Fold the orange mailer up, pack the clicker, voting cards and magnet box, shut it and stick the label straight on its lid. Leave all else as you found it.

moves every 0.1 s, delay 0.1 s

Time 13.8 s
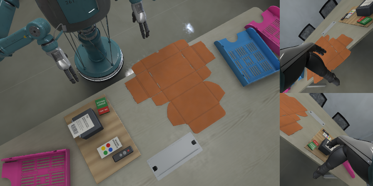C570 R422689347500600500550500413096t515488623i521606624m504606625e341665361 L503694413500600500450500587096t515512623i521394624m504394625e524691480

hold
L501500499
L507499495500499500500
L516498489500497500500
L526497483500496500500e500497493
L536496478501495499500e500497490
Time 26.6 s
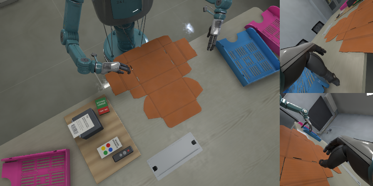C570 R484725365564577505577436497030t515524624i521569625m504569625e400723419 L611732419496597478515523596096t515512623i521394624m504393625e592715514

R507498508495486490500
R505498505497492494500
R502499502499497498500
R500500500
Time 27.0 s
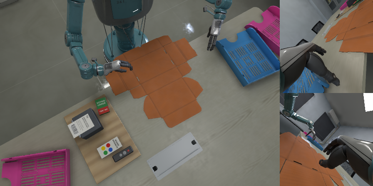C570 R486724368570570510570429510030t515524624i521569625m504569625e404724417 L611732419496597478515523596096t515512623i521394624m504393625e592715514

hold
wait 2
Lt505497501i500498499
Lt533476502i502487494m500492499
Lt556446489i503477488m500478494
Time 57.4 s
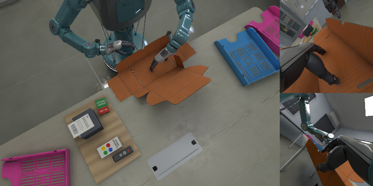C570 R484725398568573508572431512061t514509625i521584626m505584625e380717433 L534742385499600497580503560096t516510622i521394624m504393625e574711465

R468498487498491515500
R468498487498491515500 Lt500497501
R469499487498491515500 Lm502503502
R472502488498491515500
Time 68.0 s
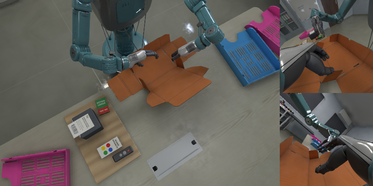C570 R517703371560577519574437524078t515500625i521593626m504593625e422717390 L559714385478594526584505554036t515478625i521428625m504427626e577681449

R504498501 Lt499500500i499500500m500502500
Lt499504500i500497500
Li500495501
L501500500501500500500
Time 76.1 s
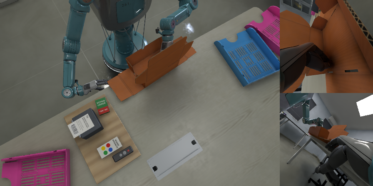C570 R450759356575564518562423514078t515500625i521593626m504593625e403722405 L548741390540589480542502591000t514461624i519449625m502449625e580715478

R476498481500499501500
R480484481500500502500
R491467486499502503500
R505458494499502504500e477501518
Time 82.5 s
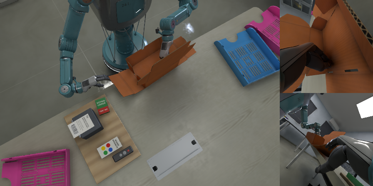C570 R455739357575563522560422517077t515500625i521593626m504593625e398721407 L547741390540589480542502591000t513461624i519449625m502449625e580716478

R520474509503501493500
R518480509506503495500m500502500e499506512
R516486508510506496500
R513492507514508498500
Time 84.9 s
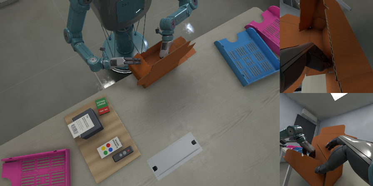C570 R497723379579553529561431461079t517499625i522593625m505594625e397728423 L547741390540589480542502591000t514461624i519449625m502449625e580715478

R507506498500497519500t497502499
R507506498501499519500t496501500
R506506498501501519500
R505504499501501519500t495502500m499499500
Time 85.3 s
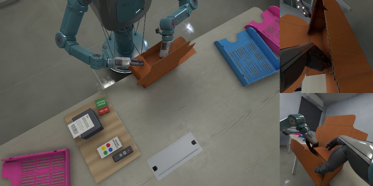C570 R499726379561573531579451463079t517500624i522593625m505594625e393719409 L547741390540589480542502591000t514461624i519449625m502449625e580715478

R504501500501502519500
R503499500502503519500t497502500
R503497501502503519500t498502501m499499501
R503496501501503519500
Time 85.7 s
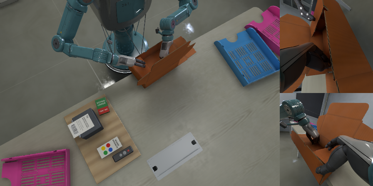C570 R499726379539587531588475459078t513500624i522593625m504594625e397713398 L547741390540589480542502591000t513461624i519449625m502449625e580715478

R503496500501504519500t500502501
R504496499502506518500
R506496498502508517500t501501500m499497500
R507496497502510517500t502499500i500498500m499499500
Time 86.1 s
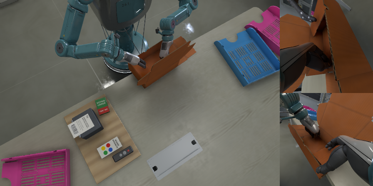C570 R500724380517594530588499452077t513501625i522593625m504594626e407710388 L547741390540589480542502591000t513461624i519449625m502449625e580715478

R508497496502510515500t502503501i499495501
R505498497501506510500t501506501m500499500
Rt501499500i500502500m500501500
Rt500497499m499501500
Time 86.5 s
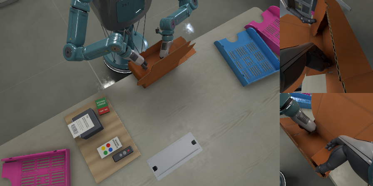C570 R502723379504595530581515443071t515505626i521589626m505592625e417708383 L547741390540589480542502591000t513461624i519449625m502449625e580715478

Rt500496499
R501502499t500499499i500498500m499498500
R505502498496502503500t500505500i500492500m499492500
R509502497493504507500t500511500i500488500m499488500
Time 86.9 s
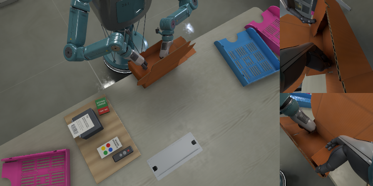C570 R502723378503596529581515443075t515501624i521591625m505591625e418708383 L547741390540589480542502591000t513461624i519449625m502449625e580715478

R511501496491504508500t500512500i500489500m499488500
R510502495491504508500t500510500i500488500m500488500
R509504495492504506500t500510500i500488500m500488500
R509507494494504504500t500510500i500490500m500490500 L500510501
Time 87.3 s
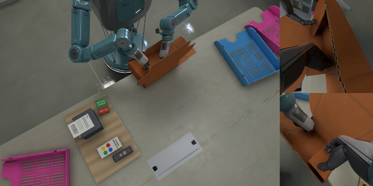C570 R506723377494598516575515436046t515514625i521576626m505576625e427707380 L547741390540589480542502591000t513461624i519449625m502449625e580715478

R508510493496504503500t500510500m499496501 L500511501
R507511493497504502500t500501499m500500501 L500512501
R506513492496504500500t501510498i500491498m500498500 L500513501
R505516491495504500500t502519495i499486496m500495499 L500514501
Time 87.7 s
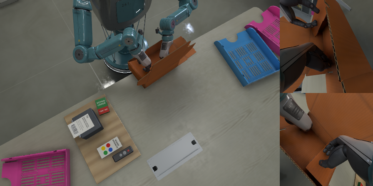C570 R509727374491599510571513430028t515523624i521568625m504565624e431708381 L547741390540589480542502591000t513461624i519449625m502449625e580716478

R503521490492504501500t502521494i499486496m500495499 L500515501
R500524488489505500500t499495502i500507502m500507503 L501516501
R495525488489504500500m499511504
R492522488490503501500m499512504 L501516502
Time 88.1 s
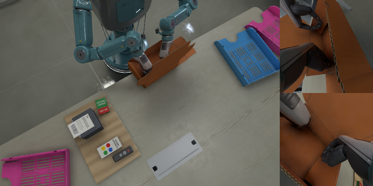C570 R510735369491600497566504425011t516535622i520561624m505562623e428711383 L547741390540589479542502591000t513461624i519450624m502449625e580716478

R492517488492502500500m499508503
R492511488494501499500
R491506488496501499500
R490503487497501499500
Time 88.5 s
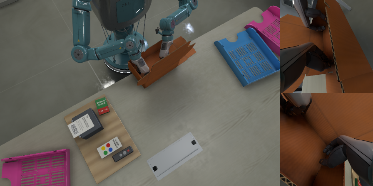C570 R507740365492599486564495424026t515527625i521567626m505568626e424712385 L547741390540589479542502591000t513461624i519450625m502449625e580716478

R489502485498501499500m499504501
R490500486498501499500
R492500488m498503501
hold
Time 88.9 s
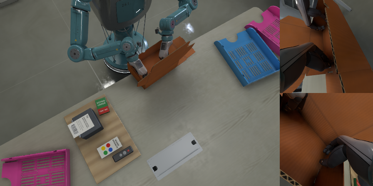C570 R504741362494598484564491424027t515526625i521567626m506571626e419711385 L546741390539589478543503590000t514460624i519449625m502449625e580716478

Rm498500500
Rm498499500
R497500494m497498500
R504498497500500500500
R512492500500499500500m497497499
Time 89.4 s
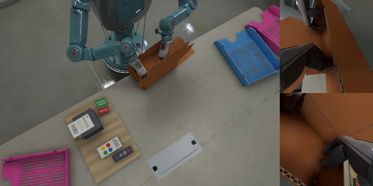C570 R504740361494598484565491424027t515526625i521567626m505570626e420711385 L546741390539589478543503590000t514460624i519449625m502448625e580716478

R511475501502501496500m497498499 L505515502
R504460502504503493500m499499499 L504513502
R495457498505504491500m501499500e495487491 L503512502
R490465494504504491500m502500500e488487493 L502510501
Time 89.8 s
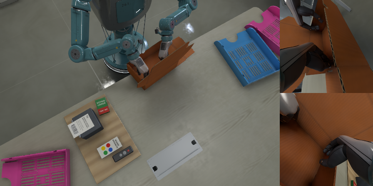C570 R507728362501599487562489423026t515526625i521567626m502567625e422708382 L546741390540589479543502590000t514461624i519449625m502448625e580716477

R493480495 L502508501
R498494498501501498500 L501507501
R500500499501500500500 L501505500
L500504500
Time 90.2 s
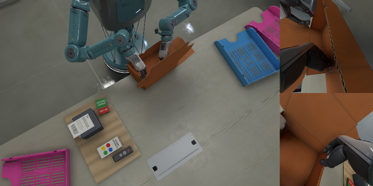C570 R505721360507599490559488420026t515526625i521567626m504567625e420706381 L546741390540589480542501591000t514461624i519449625m502448625e579716476

hold
hold
hold
R499504498
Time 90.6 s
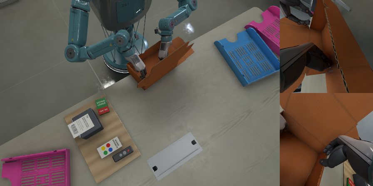C570 R505721360507599490559488420026t515526625i521567626m504567625e420706381 L546741390540590481542501591000t514461624i519449625m502449625e579716476

R498508497
R499511498 L501504500
R499514499
R499520499
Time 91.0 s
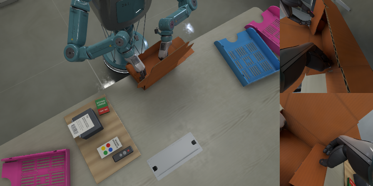C570 R504723360508599490560487421026t515526624i521567626m504567625e418706382 L546741390540590480542501591000t514461624i519449625m502448625e579716476

R499522499
R498521499
Rm499502503
R495517498t498498500
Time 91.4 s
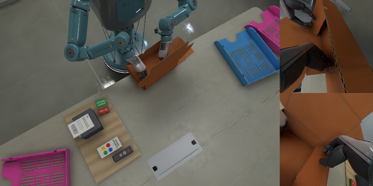C570 R506725360509599489560486421022t517528624i521567626m505564622e418707383 L546741390540590480542501591000t514461624i519449625m502448625e579716476

Rt497497500m499504505
Rm499506505
Rm498507506
Rm498508506
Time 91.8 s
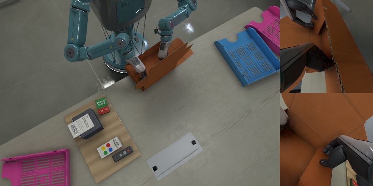C570 R505727360508599490560487421025t514526624i521567626m504564624e417708383 L545741390540590480543501590000t513461624i519450625m502447626e579716476

Rt501500500m498508504
Rt501501500
Rm500502500
L503505500
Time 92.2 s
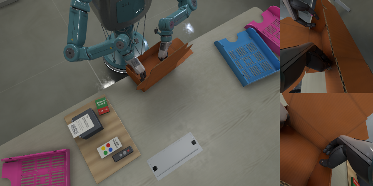C570 R504728360507599490560488421027t515526624i521567626m503570628e417708383 L545741390540590480543501590000t513461624i519449625m502447626e579716476

R499502498500500501500m500501499 L503508500
R502509498499497505500m500500499 L503510500
R506519498499494510500 L503512501
R508525499501494512500m500499499 L503514501
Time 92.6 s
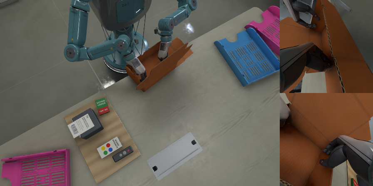C570 R505732360501599489564491424027t515526624i521567626m504570626e419708383 L545741389540589479543502590000t513461624i519450624m502447625e579716476

R507525499502495511500 L503516501
R500520499499497506500 L504517501
R492515498496500502500
R490509494495502499500m500499500
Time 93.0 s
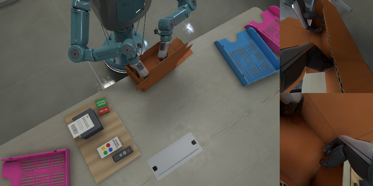C570 R505740360491599488568497427026t515526624i521567626m504569625e421710384 L545742389540589479543503590000t513461624i519451624m502448625e579716477

R491504490496501498500
R492501488498500498500
R491499485
R491499486499502500500
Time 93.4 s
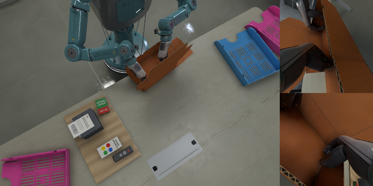C570 R503741357495599485568492428026t515526624i521567626m506568625e416709384 L545741389539589478543503590000t513461624i519450625m502448625e579716476

R492500489
Rm498498500
hold
R497500494499502501500
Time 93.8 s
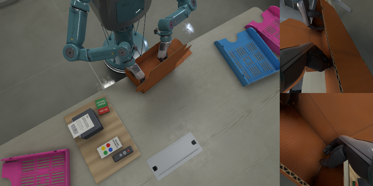C570 R502741356495599484568492427026t515526624i521567626m506569626e415709385 L544742389539589478543503590000t512461624i519450624m502447626e579716476

R503498497m497497499
R510493500500501500500
R510478502502502496500m497498499e509494493 L506515503
R505461502503504493500 L505514502
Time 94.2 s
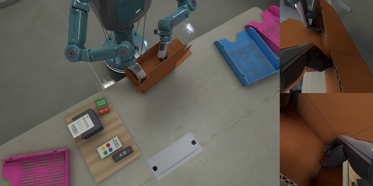C570 R504736356497599485567491426025t515526624i521567626m503566625e418708383 L544742389539589478543503590000t512461624i519450624m502447626e579716476

R497457498504505492500 L504512501
R491463494505504492500m499500500 L503510501
R491478493503502494500 L502509501
R496492496m500501500 L502507500
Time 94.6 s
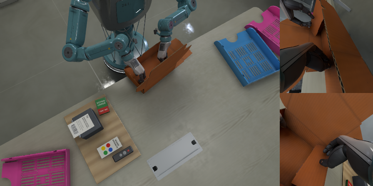C570 R502721355507599490562488422025t515526624i521567626m502566625e415704381 L544741389540589479543502590000t512461624i519451624m502447626e578716476

Rm502501500 L501505500
L500504500
L500503500
hold
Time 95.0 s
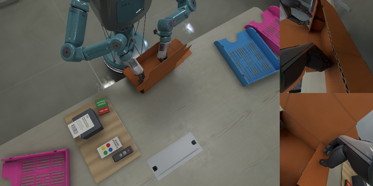C570 R502721355508599490562488422025t515526624i521567626m504567625e415704381 L544741389540590481542501591000t512461624i519451624m502447626e578716475

hold
R512500509502499501500t501500501 L501505500
R523499519503498502500 L501507500
R528499523502497502500 L501508500t506469485m503511494
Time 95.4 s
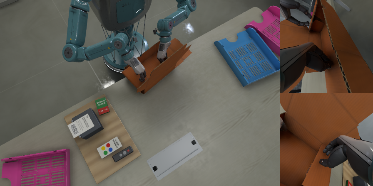C570 R507720359506600493563490423025t515526625i521567626m504567625e421705380 L544741389540589480542501591000t513461624i519451624m502447625e578716475

R526502521502497502500 L501510500
R516514512503498502500
R505524502
R492518492501499501500
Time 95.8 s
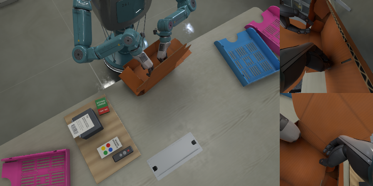C570 R514725365504600496566494425025t516527625i521567626m504567625e428708381 L544742388540589480542502591000t513461624i519451624m503448625e578716475

R484503485e480493498
R480492482500497500500
R478487480500494500500
R475488478500492500500
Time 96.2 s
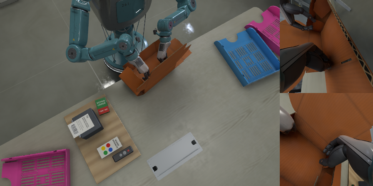C570 R505723358503600496569495428025t516527625i521567626m504567625e419703380 L544742388540589480542502591000t513461624i519451624m503448625e578716475

R473492477501492500500
R473498476501491500500
R473504475501491501500t500500499
R474510476502492503500
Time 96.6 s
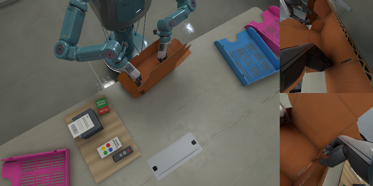C570 R494722348503600497578496438025t516527625i521567626m504567625e406697381 L544742388540589480542502591000t513461624i519451624m503448625e578716475

R475515477503492504500
R477518479502492502500t499499500
R478519481501492501500
R479518481500493500500
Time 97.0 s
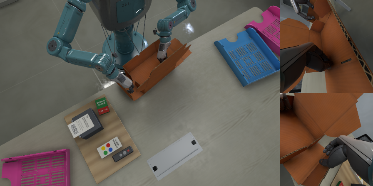C570 R483729339500600500585500448025t516527624i521567626m504567625e400695383 L544742388540589480542502591000t513461624i519451624m503448625e578716475

R479516480500494500500
R479516481500494500500
R482518484500494500500
R485519486499495500500
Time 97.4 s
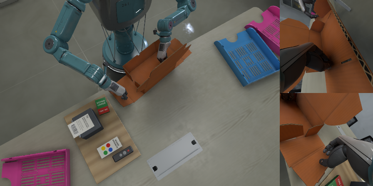C570 R475736332500600501590500456025t516527624i521567626m504567625e396694384 L544742388540589480542502591000t513461624i519451624m503448625e578716475

R488518489499496500500
R493512494500497501500
hold
Rt499499501
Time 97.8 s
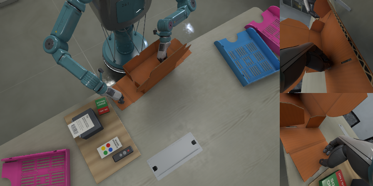C570 R471740329500600500592500460025t515526624i521567626m504567625e396695385 L544742388540589480542502591000t513461624i519451624m503448625e578716475

hold
R501501499t499499500
hold
R501492506500498500500t499495500i500505500m500505501
R502476519500493500500t499488500i500510500m500511501
R503462524501491498500t500481499i500515500m500515500
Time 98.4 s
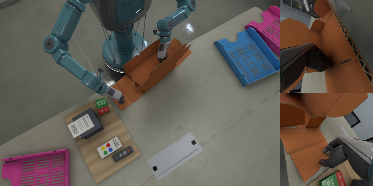C570 R472737331500600500593500462031t514523625i521570626m504570625e394693385 L544742388540589480542501591000t513462624i519451624m503448625e578716475

R506454517503490494500t501482500i500517500m500517500
R504455507505490492500t501485500i500517500m500516500
R499461498504490490500
R488474487502490489500
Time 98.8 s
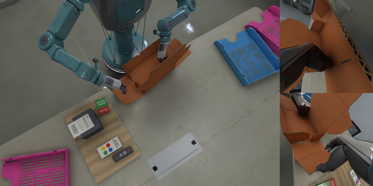C570 R473719338508600504597493476073t515502625i521591626m504590626e393688384 L544742388540589480542502591000t513461624i519451624m503448625e578716475

R476489476500489488500
R469503476498489487500
R469513486496491486500
R470521498495492486500
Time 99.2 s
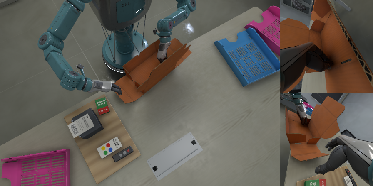C570 R464715330526596506596474492078t515500625i521594626m504593626e391690386 L544742388540589480542502591000t513462624i519451624m503448625e578716475

R472527509494494485500
R480523511494496488500e481507521
R491511506
hold
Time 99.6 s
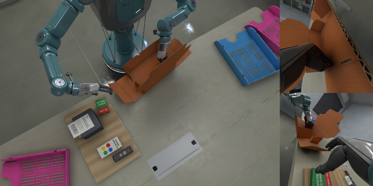C570 R454723332544590501590456502078t515500625i521594626m504593626e384693393 L544742388540589480542501591000t513461624i519451624m503448625e578716475

R501501499
hold
R501505500503501503500
R501511502509502508500
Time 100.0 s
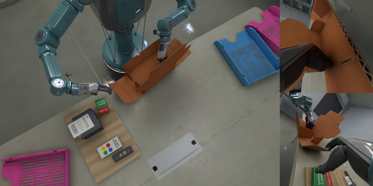C570 R454724333543590501590457502078t515500625i521594626m504593626e385693393 L544742388540589480542501591000t513461624i519451624m503448625e578716475

R501516503513503512500
R501518502514504514500
R502518503514504514500
R503517503513504513500
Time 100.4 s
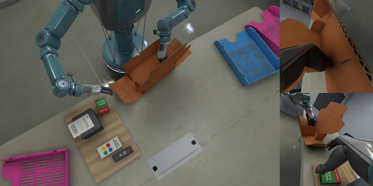C570 R454730335527595517596474491078t515500625i521594626m504593626e388692389 L544742388540589480542501591000t513461624i519451624m503448625e578716475

R507515506510503510500
R513513512505501505500
R518511516
R520510518
